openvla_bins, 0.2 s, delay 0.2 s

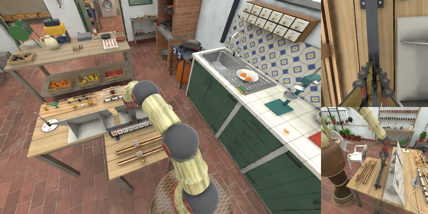R -224 114 1112, 0 64 77, -35 -72 60, 5. Base. Camera 1101, 0 -64 -77

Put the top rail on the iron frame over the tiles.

128 130 131 128 128 128 0 128 128 128
